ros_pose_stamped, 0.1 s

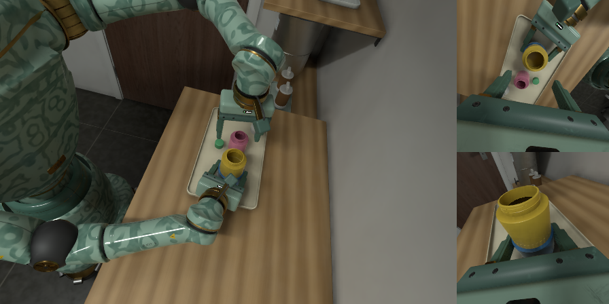R 605 166 38, 4 94 -35, 100 -4 0, 72. L 595 189 173, 1 0 -100, -94 -34 -1, 83. Base. Camera 637 -190 643, -8 56 -82, 93 34 14
right_pose: {position: {x: 0.6048, y: 0.1665, z: 0.0383}, orientation: {x: -0.592, y: -0.570, z: -0.412, w: 0.393}}
right_gripper: {position: 0.0718}
left_pose: {position: {x: 0.5946, y: 0.1891, z: 0.1729}, orientation: {x: -0.819, y: 0.573, z: -0.005, w: 0.000}}
left_gripper: {position: 0.0833}
base: {forward: 0.0000, left: 0.0000, turn_left: 0.000}

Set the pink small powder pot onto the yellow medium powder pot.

right_pose: {position: {x: 0.6051, y: 0.1665, z: 0.0376}, orientation: {x: -0.592, y: -0.571, z: -0.412, w: 0.391}}
right_gripper: {position: 0.0629}
left_pose: {position: {x: 0.5912, y: 0.2039, z: 0.1751}, orientation: {x: -0.931, y: 0.366, z: -0.003, w: -0.002}}
base: {forward: -0.0002, left: -0.0001, turn_left: 0.000}
